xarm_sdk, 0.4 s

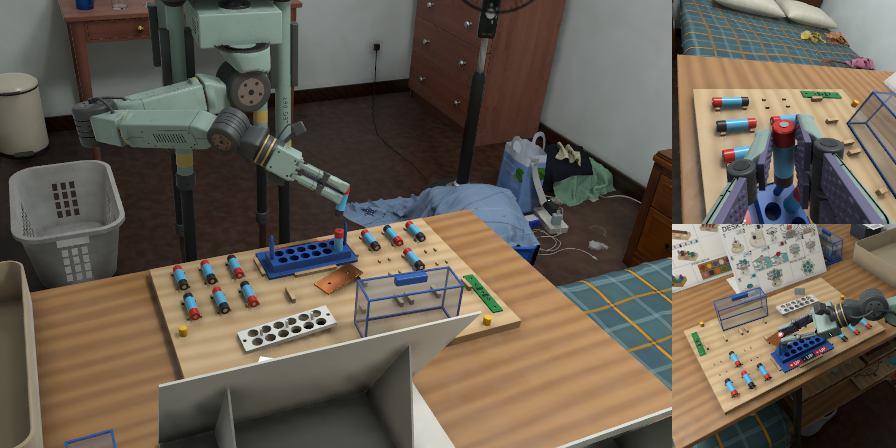R 678 86 160, 43 80 -43, 90 -32 30, 17. Base. Camera 1818 -359 833, -79 31 -53, 34 94 4
arm.set_servo_cartesian([677.5, 85.6, 159.6, 144.5, -58.5, 101.5])
arm.set_gripper_position(123)
base.move(0.0, 0.0, 0.0)

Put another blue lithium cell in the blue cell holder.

arm.set_servo_cartesian([682.6, 57.5, 119.7, 173.3, -74.2, 57.2])
arm.set_gripper_position(87)
